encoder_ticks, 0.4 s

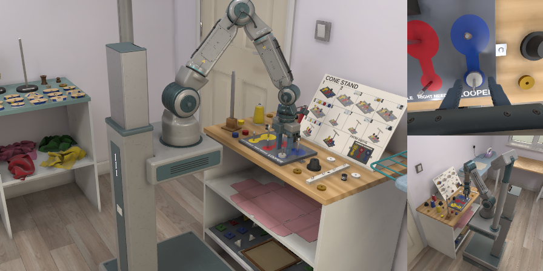R joints 2 33 -32 125 34 31 -59, 412 -195 807, -1 0 -100, -1 -100 0, 46. Torso joints 466. Base. Camera -705 -1329 1524, 50 77 -39, 84 -54 1
2072,2427,1686,3469,2434,2402,1374,46,466,0,0,2048

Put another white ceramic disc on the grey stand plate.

2076,2435,1641,3320,2367,2546,1431,46,466,0,0,2048
